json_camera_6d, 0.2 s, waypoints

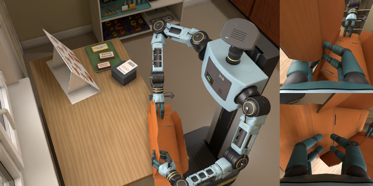R 107 130 1767, 3 98 19, 5 18 -98, 18, tips 19 -17 131, 19 18 132, -19 17 131, -19 -17 131. L 84 303 1554, -47 -59 66, 88 -31 35, 0, tips 18 -1 127, 19 -13 130, -19 -14 133, -19 -3 126. Base. Camera 1477, 1 -63 -77
{"right": {"position": [0.107, 0.130, 1.767], "rotation": [0.998, -0.038, 0.045, 0.051, 0.184, -0.982], "gripper": 0.018, "thumb": [0.019, -0.017, 0.131], "index": [0.019, 0.018, 0.132], "middle": [-0.019, 0.017, 0.131], "ring": [-0.019, -0.017, 0.131]}, "left": {"position": [0.084, 0.303, 1.554], "rotation": [0.000, -0.744, -0.668, 0.883, -0.313, 0.349], "gripper": 0.000, "thumb": [0.018, -0.001, 0.127], "index": [0.019, -0.013, 0.130], "middle": [-0.019, -0.014, 0.133], "ring": [-0.019, -0.003, 0.126]}, "base": [0.000, 0.000, 0.000]}

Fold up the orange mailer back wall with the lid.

{"right": {"position": [0.077, 0.133, 1.772], "rotation": [0.985, -0.126, 0.116, 0.137, 0.177, -0.975], "gripper": 0.018, "thumb": [0.019, -0.017, 0.131], "index": [0.019, 0.018, 0.132], "middle": [-0.019, 0.018, 0.131], "ring": [-0.019, -0.017, 0.131]}, "left": {"position": [0.081, 0.305, 1.553], "rotation": [-0.017, -0.748, -0.663, 0.881, -0.325, 0.344], "gripper": 0.000, "thumb": [0.018, -0.015, 0.118], "index": [0.019, 0.017, 0.111], "middle": [-0.019, 0.024, 0.108], "ring": [-0.019, -0.022, 0.111]}, "base": [0.000, 0.000, 0.000]}
